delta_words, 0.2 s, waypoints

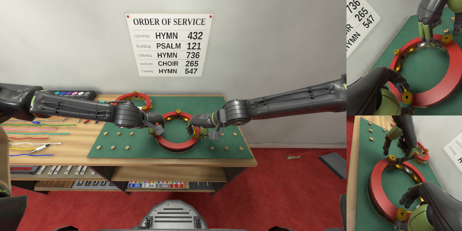R 104 443 306, 0 100 0, -77 0 64, 34, tips 15 22 124, 24 71 125, 7 71 125, -10 40 66, -21 39 60. L -75 442 320, 0 100 0, -47 -1 -88, 34, tips 15 -22 124, 24 -71 126, 7 -72 125, -10 -41 65, -22 -40 59. Base. Head 0 46. Camera 518, 0 72 70, 100 0 0

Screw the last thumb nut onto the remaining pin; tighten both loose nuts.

R up 2 ccw 9 open 1t500500500m500500500r500501499l500500500 L right 0 ccw 9 close 1t500500500i500500500m500500499r500500499l500500499 B500500500
